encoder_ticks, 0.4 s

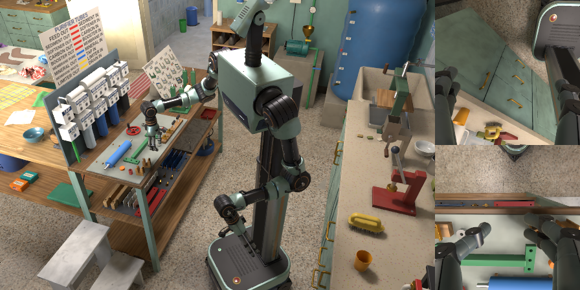R joints -5 37 97 39 -94 -44, 380 -424 121, -6 3 -100, 67 74 -2, 44, tips 0 -31 146, 12 30 146, -12 30 146. L joints -20 9 109 -1 -111 90, 221 310 78, -36 17 -92, -5 -99 -16, 126, tips 0 75 145, 12 -74 147, -12 -74 147. Torso joints 934. Base. Camera 698 1061 1293, -33 -71 -62, -90 43 -1
1994,2471,3147,2490,977,1548,44,0,-31,146,12,30,146,-12,30,146,1823,2146,3292,2037,784,3071,126,0,75,145,12,-74,147,-12,-74,147,934,0,0,2048

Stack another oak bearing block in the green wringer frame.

1995,2472,3146,2492,979,1547,44,0,-31,146,12,31,146,-12,30,146,1824,2144,3292,2033,783,3070,126,0,75,145,12,-74,147,-12,-74,147,934,0,0,2048
